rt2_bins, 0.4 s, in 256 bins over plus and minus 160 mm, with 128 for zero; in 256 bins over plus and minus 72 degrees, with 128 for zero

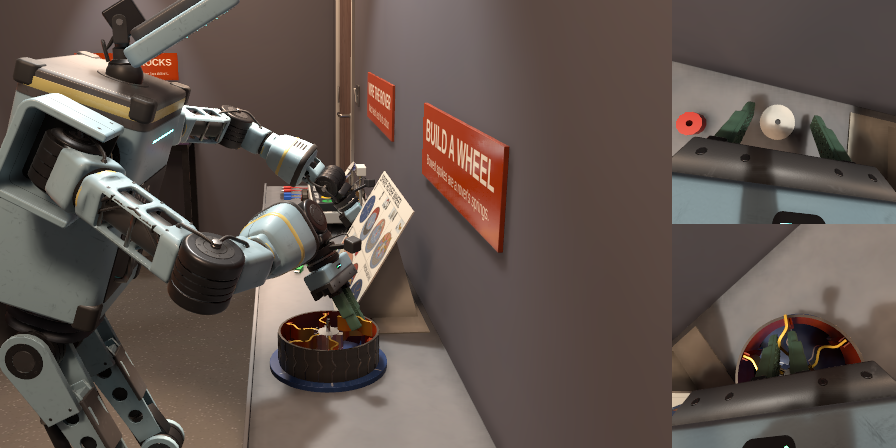R 525 -181 96, 48 -19 -86, -39 -92 -2, 13. L 593 526 48, 61 4 -79, 9 -100 2, 78. Camera 496 -1443 630, -1 96 -27, 100 1 0

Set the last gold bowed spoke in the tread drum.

0 129 128 121 128 128 128 255 128 128 128 128 128 128 73
